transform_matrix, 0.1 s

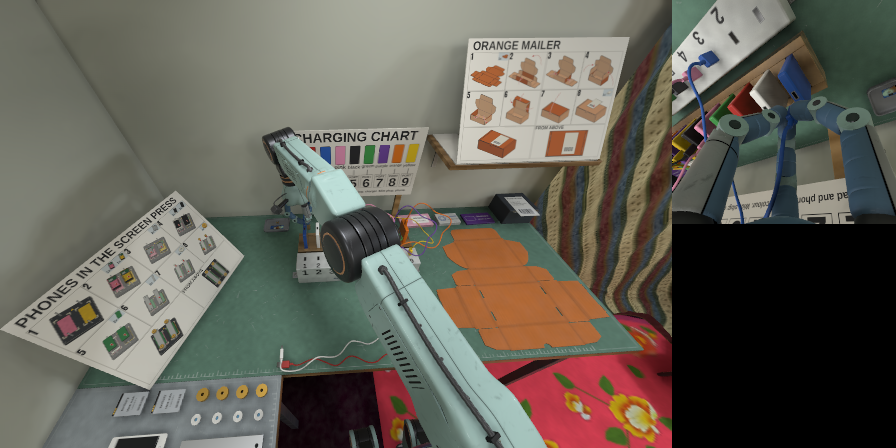R 608 231 166, -5 -16 -99, 92 38 -11, 2, tips 0 -4 146, 14 7 143, -3 5 147. Base. Camera 55 201 695, 70 -8 -71, -12 -99 0
matrix: -0.388 0.920 -0.050 0.608 0.913 0.376 -0.156 0.231 -0.125 -0.106 -0.987 0.166; gripper: 0.002; thumb: 0.000 -0.004 0.146; index: 0.014 0.007 0.143; middle: -0.003 0.005 0.147
base: 0.000 0.000 0.000

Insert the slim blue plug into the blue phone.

matrix: -0.388 0.920 -0.050 0.607 0.913 0.376 -0.156 0.229 -0.125 -0.106 -0.987 0.166; gripper: 0.011; thumb: 0.000 0.014 0.135; index: -0.003 -0.002 0.133; middle: 0.020 -0.012 0.127
base: 0.000 0.001 0.000
